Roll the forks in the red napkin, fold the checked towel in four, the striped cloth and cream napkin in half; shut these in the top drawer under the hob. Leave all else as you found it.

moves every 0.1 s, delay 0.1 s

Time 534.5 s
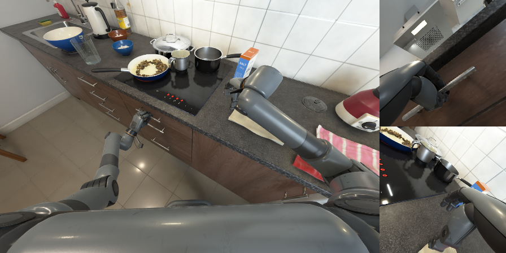C555 R545600356500599514497486599075t517501623i528592625m506593624r483593621e607591268 L439657377550534580482594471000t516460622i524451623m506453622r487452620e428616264 E498555

L497497495
L495498493
L495498492
L494498490
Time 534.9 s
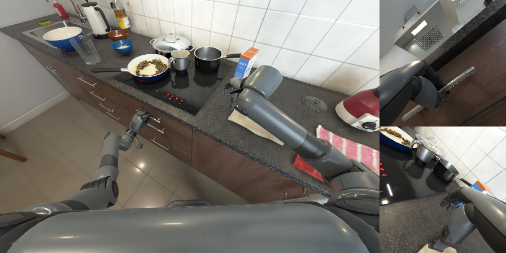C555 R545600356500599514497486599075t517501623i528592625m506593624r483593621e607591267 L438657376550534580482594471000t516460622i524451623m506453622r487451620e427616263 E498555

L493498489i499516492
L493498488
L492498488
L494498491i499517491
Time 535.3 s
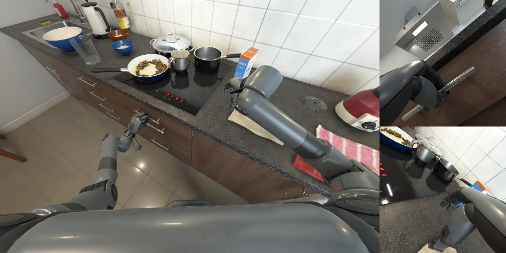C555 R545600356500599514497486599075t517501623i528592625m506593624r483593621e607591268 L437657374550534580482594471000t516460622i524451623m506453622r487451620e427617260 E498555

hold
Lr500503499
hold
L498498497
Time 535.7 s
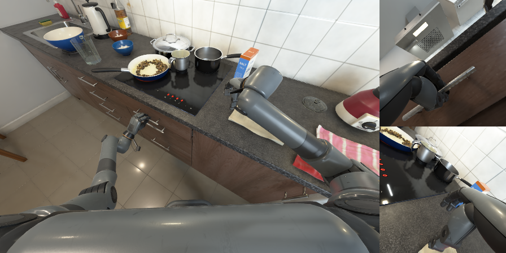C555 R545600356500599514497486599075t517501623i528592625m506593624r483593621e607591268 L436657373550534580482594471000t516460622i524451623m506453622r487451621e427617259 E498555

R500499498 L495498493
L492498488r500504498
L489498483
L488499481
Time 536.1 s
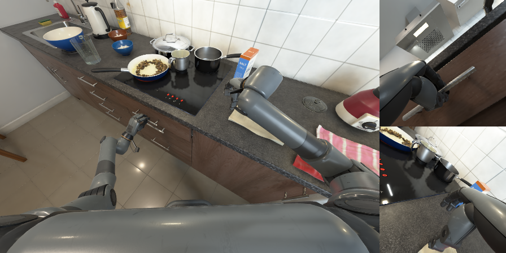C555 R545600356500599514497486599075t517501623i528592625m506593624r483593621e607591267 L434657370550534580482594471000t516460622i524451623m506453622r487451621e427618257 E498555

L487499479t507470485
L486498478e493503479
L484499475i499518490e492503477
L483499473
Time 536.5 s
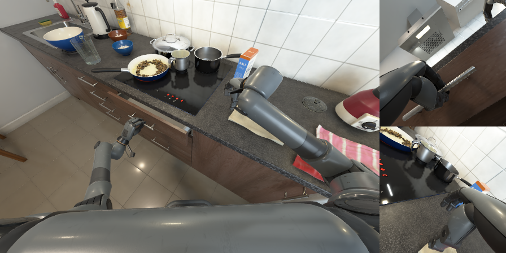C555 R545600356500599514497486599075t517501623i528592625m506593624r483593621e607591268 L430657363550534580482594471000t517460622i524451623m506453622r487452621e425619250 E498555

L482499471
L481499470r500503499
L480499469
L480499469
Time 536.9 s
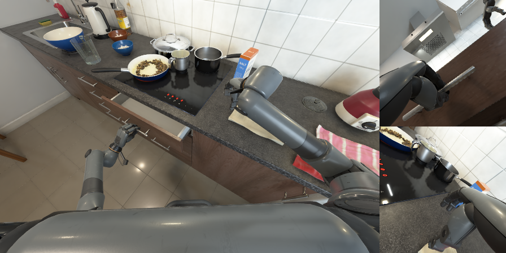C555 R545600356500599514497486599075t517501623i528592625m506593624r483593621e607591268 L423657352550534580482594471000t517460622i524451623m506453622r487451621e423620241 E498555

L480499469r500504498
L481499470t506471486
L482499471e492497480
L482499473
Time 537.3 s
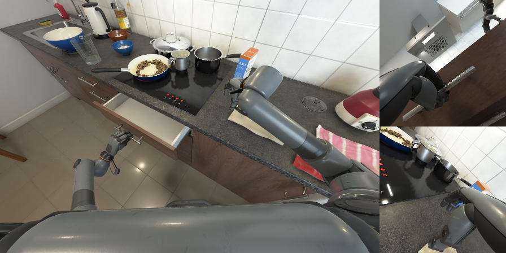C555 R545600356500599514497486599075t517501623i528592625m506593624r483593621e607592268 L416657340550534580482594471000t517460622i524451623m506453622r487452621e422620233 E498555

L484499475
L485499477
L486499480
L488499482
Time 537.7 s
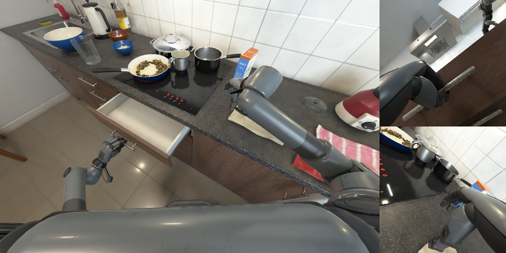C555 R545600356500599514497486599075t517501623i528592625m506593624r483593621e607592268 L410657331550534580482594471000t517460622i524451623m506453622r487452621e420619226 E498555

L488499483
L488499483i499518490
L489499484r500503499
L490499485
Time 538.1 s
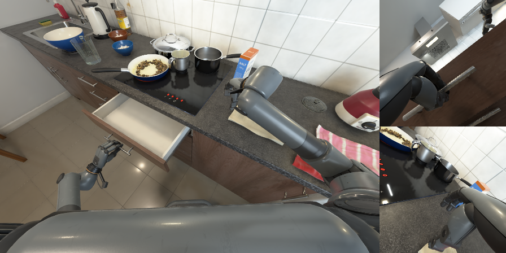C555 R545600356500599514497486599075t517501623i528592625m506593624r483593621e607592268 L406657325550534580482594471000t517460622i524451623m506453622r487452621e419618223 E498555

L490499486
L491499488r500504498
L494499491
Li499519490
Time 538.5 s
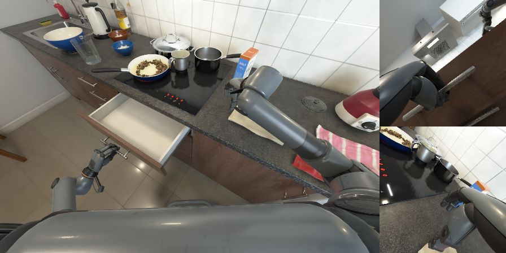C555 R545600356500599514497486599075t517501623i528592625m506593624r483593621e607592268 L403657321550534580482594471000t517460622i524451623m506453622r487452621e418618221 E498555

hold
Lt507471486i498519489
L497500496r500503499
L493500491m500505498
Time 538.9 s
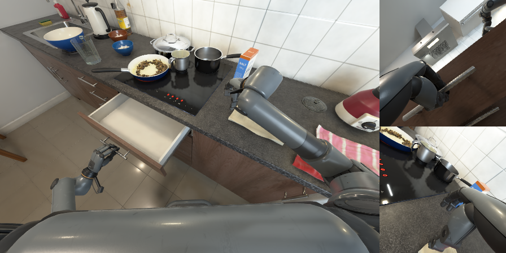C555 R545600356500599514497486599075t517501623i528592625m506593624r483593621e607592268 L403657321550534580482594471000t517460622i524452623m506453622r487452621e418618220 E498555

L490500486
L491500488r500504498
L495500493m500505497
hold
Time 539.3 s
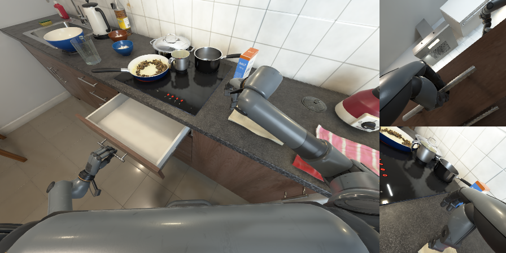C555 R545600356500599514497486599075t517501623i528592625m506593624r483593621e607592268 L401657318550534580482594471000t517460622i524452623m506454622r487452621e418617219 E498555

Lr500503499
L497500497i498519489
L494500491
L491500487e494496492
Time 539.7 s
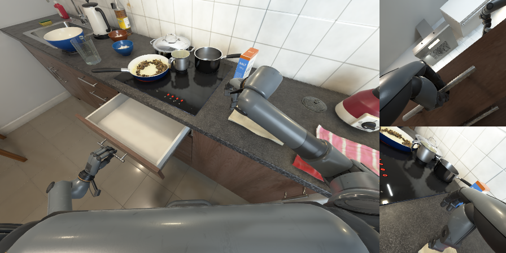C555 R545600356500599514497486599075t517501623i528592625m506593624r483593621e607592268 L401657317550534580482594471000t517460622i524452623m506454622r487452621e418617219 E498555

L492500488
hold
hold
hold
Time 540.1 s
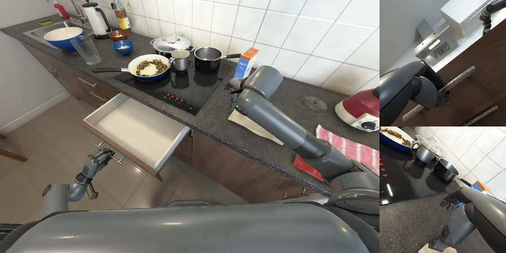C555 R545600356500599514497486599075t517501623i528592625m506593624r483593621e607592268 L399657315550534580482594471000t517460622i524452623m506454622r487453621e417616218 E498555

L494500491
L491500486
L491500487
hold
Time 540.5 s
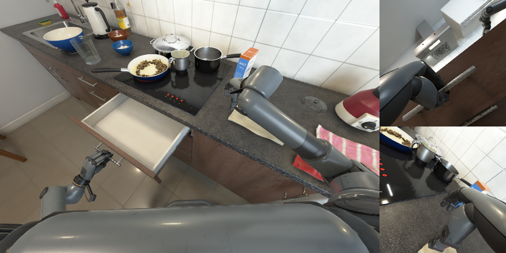C555 R545600356500599514497486599075t517501623i528592625m506593624r483593621e607591268 L398656312550534580482594471000t517460622i524452623m506454622r487453621e416616216 E498555

Li498520488
hold
L497500497
L494500491
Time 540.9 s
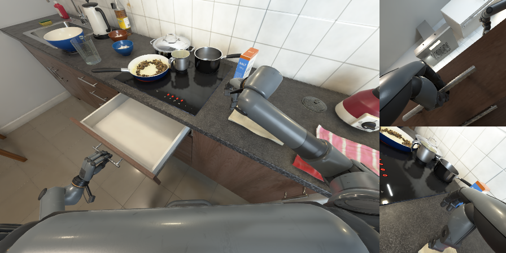C555 R545600356500599514497486599075t517501623i528592625m506593624r483593621e607592268 L397656311550534580482594471000t517460622i524452622m506454622r487453621e416616216 E498555

L491500486t506471486
L492500487
L495500493
hold
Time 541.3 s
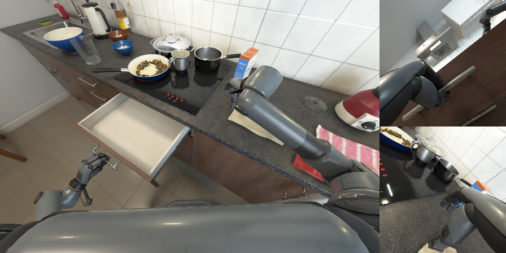C555 R545600356500599514497486599075t517501623i528592625m506593624r483593621e607592268 L395656308550534580482594471000t517460622i524452622m506454622r487453621e416615215 E498555

hold
L494500492
L491500486t505468483i498519489r500502499
L492500487t505469484
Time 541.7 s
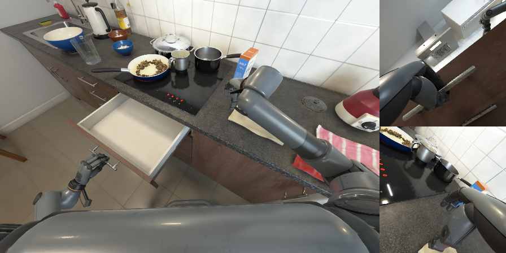C555 R545600356500599514497486599075t517501623i528592625m506593624r483593621e607591268 L394656307550534580482594471000t517460622i524452622m506454622r487453621e415615215 E498555

hold
L497500497
hold
L497500497
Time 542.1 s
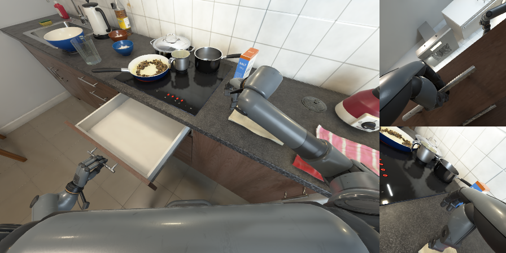C555 R545600356500599514497486599075t517501623i528592625m506593624r483593621e607592268 L393656305550534580482594471000t516460622i524452622m506454622r487453621e415615214 E498555

L494500491
L491500486
L491500487i498520488
hold
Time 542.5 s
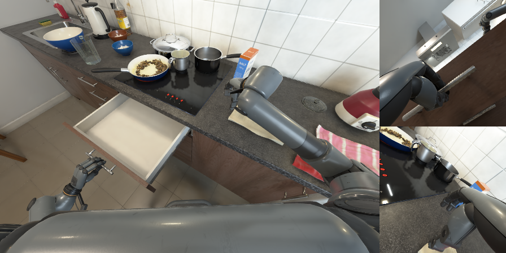C555 R545600356500599514497486599075t517501623i528592625m506593624r483593621e607591268 L392656302550534580482594471000t516460622i524452622m506454622r487453621e415614213 E498555

hold
hold
L494500492t506469484
L491500487
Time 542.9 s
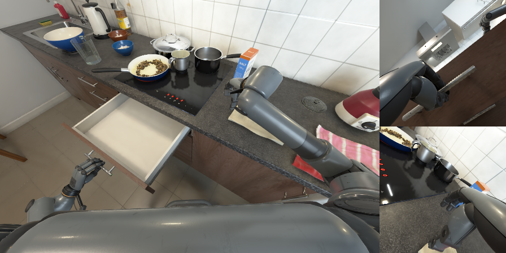C555 R545600356500599514497486599075t517501623i528592625m506593624r483593621e607592268 L391656302550534580482594471000t516460622i524452622m506454622r487453621e414614213 E498555

L491500487
hold
hold
hold
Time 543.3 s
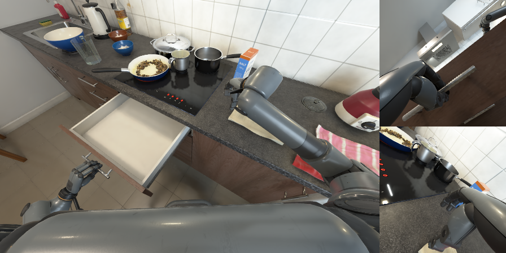C555 R545599356500599514497486599075t517501623i528592625m506593624r483593621e607592268 L389656299550534580482594471000t516460622i524452622m506454622r487453621e414614212 E498555

L494500492
L491500487
L491500488
hold
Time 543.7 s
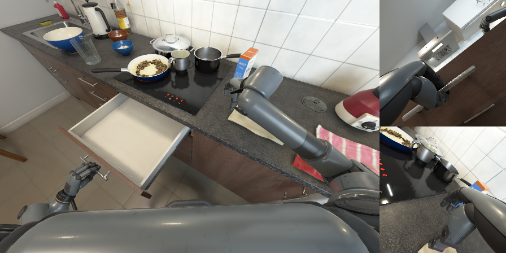C555 R545600356500599514497486599075t517501623i528592625m506593624r483593621e607592268 L387656296550534580482594471000t516460622i524452622m506454622r487453621e413613212 E498555

L497500497t507469484
hold
L497500496
L494500491t505468484r500501500
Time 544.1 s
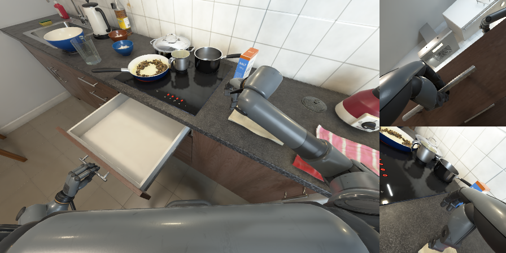C555 R545600356500599514497486599075t517501623i528592625m506593624r483593621e607592268 L387656295550534580482594471000t517460622i524452622m506454622r487453621e413613211 E498555

L491500486t506469484
L491500488r500502499
hold
L497500497
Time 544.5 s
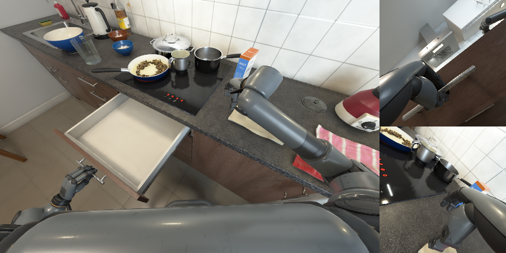C555 R545599356500599514497486599075t517501623i528592625m506593624r483593621e607592268 L385657293550534580482594471000t516460622i524452622m506454622r487453621e412612211 E498555

hold
L497500496
L494500491e494496496
L491500486
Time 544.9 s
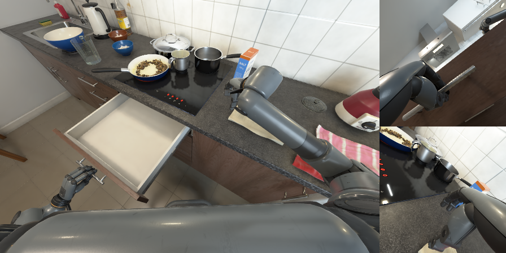C555 R545600356500599514497486599075t517501623i528592625m506593624r483593621e607592268 L385656292550534580482594471000t516460622i524452622m506454622r487453621e412612211 E498555

L491500488
hold
L497500497t505469484r500501500
Lt506469484
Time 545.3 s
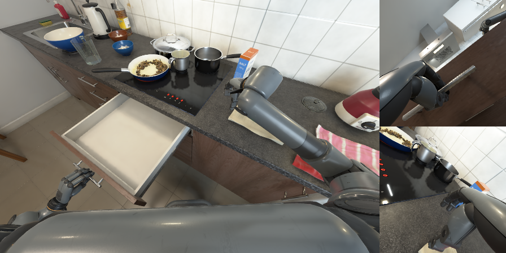C555 R545600356500599514497486599075t517501623i528592625m506593624r483593621e607592268 L383657289550534580482594471000t516460622i524452622m506454622r487453621e410611210 E498555

L498500498t504476489i499516492m500504498
L499499500t501492497i500506497m500501499r500501499
L500499502t500501500i500499500m500499500r500500499
L501499502t500501500i500499500r500498500
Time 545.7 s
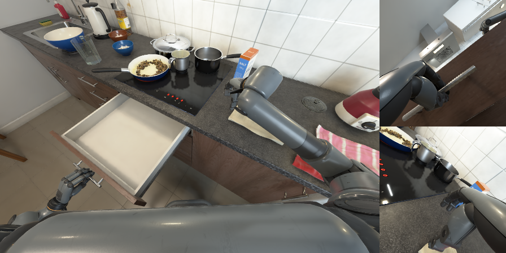C555 R545599356500599514497486599075t517501623i528592625m506593624r483593621e607592268 L384656290550534580482594471000t516461623i524452623m506454622r487453621e411611210 E498555

Lt500501500i500498500m500498500r500497500
Lt500501500i500498500m500497500r500496500
R501500500 L501501500t500505500i501493501m500491501r499493500
Lt501512500i501486501m500487501r498483500
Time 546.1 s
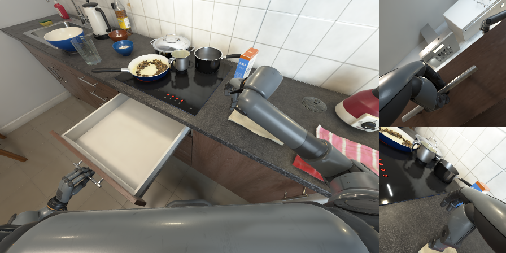C555 R545600356500599514497486599075t517501623i528592625m506593624r483593621e607592268 L384656290550534580482594471000t516464623i524449623m506451622r487450621e411611210 E498555

Lt501517501i502481502m500483502r498478501
L499501499t501512500i501484501m500485501r499484500
Lt500506500m500488501r499491500
Lt500501500m500493501
